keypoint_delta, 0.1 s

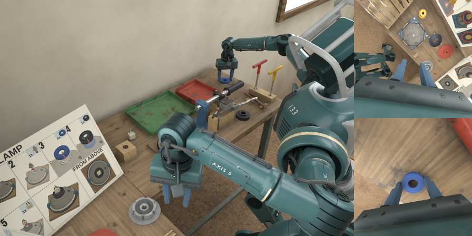R 268 858 1486, 0 100 0, -99 0 -16, 57. L -2 590 457, -1 100 0, -98 -1 21, 34. Base. Camera 874, 0 61 80, 100 0 0

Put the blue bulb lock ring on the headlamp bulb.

R500490499490500500510500501 B500500500
